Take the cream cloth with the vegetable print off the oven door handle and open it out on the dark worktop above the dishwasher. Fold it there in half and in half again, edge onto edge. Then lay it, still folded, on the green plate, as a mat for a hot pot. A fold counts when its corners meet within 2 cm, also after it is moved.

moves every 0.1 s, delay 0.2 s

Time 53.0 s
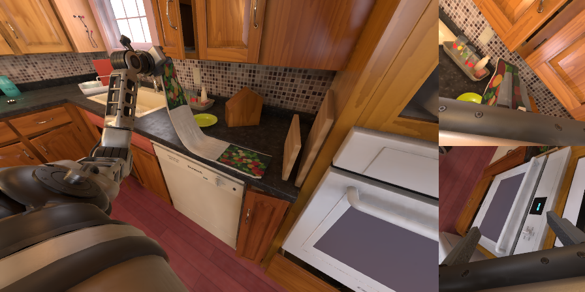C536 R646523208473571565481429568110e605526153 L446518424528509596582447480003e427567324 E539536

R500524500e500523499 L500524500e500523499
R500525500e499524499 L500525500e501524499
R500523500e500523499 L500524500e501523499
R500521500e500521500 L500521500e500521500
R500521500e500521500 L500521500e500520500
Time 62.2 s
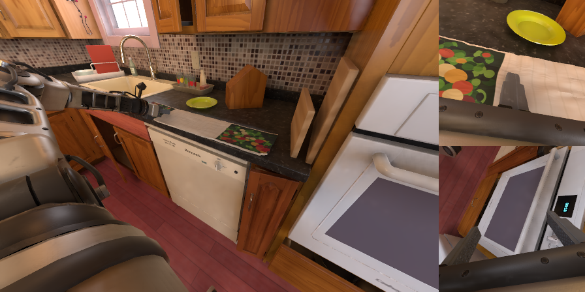C536 R646523208473571565481429568110e605526153 L436572422547547575584500446000e404517315 E539536

L500504500
L500506500
L500506500
L500505500
L500506500
L500509500
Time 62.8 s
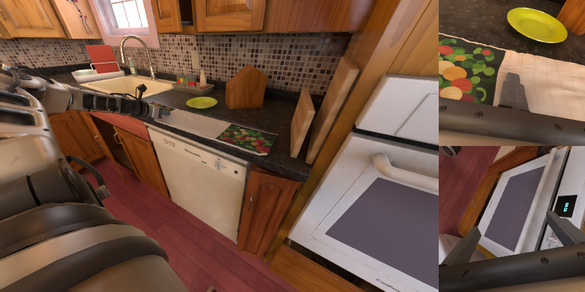C536 R646523208473571565481429568110e605526153 L436574422547547575584500446000e404519315 E539536

L500501500
hold
hold
hold
hold
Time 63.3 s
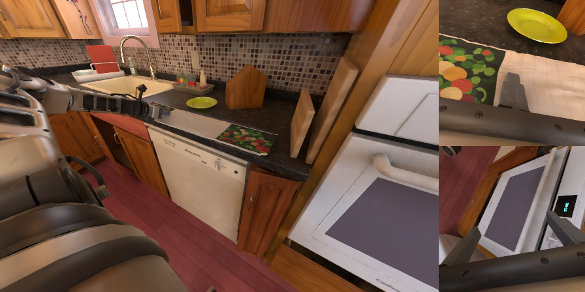C536 R646523208473571565481429568110e605526153 L436574422547547575584500446000e404519315 E539536

hold
L503501498
L507501496
L513501492
L518501489
L521501488
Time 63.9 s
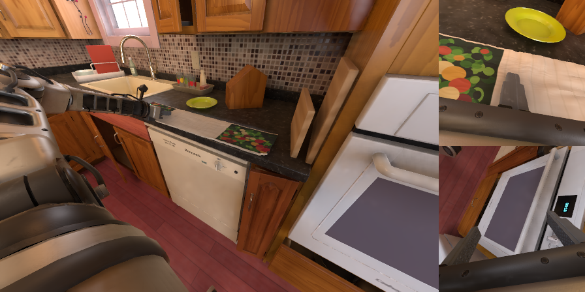C536 R646523208473571565481429568110e605526153 L438574420547547575585500447000e404517315 E539536

L522502488
L522501488
L522501488
L523501488
L522501488
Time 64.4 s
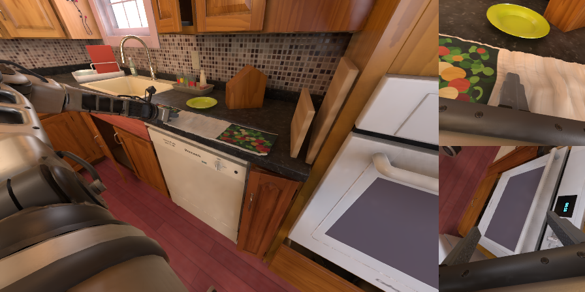C536 R646523208473571565481429568110e605526153 L450574414547547575585500447000e402516312 E539536

L522501487
L522501487
L521501488
L520501490
L516501492
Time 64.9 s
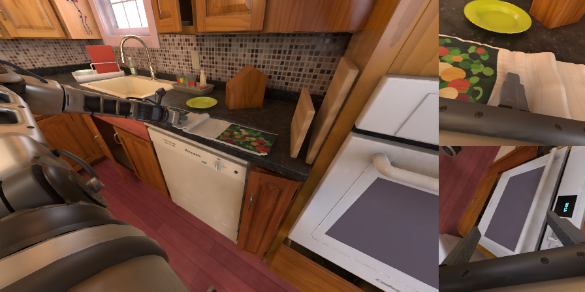C536 R646523208473571565481429568110e605526153 L461574407547547575585500447000e401516312 E539536

L510501495
L505501497
hold
hold
hold
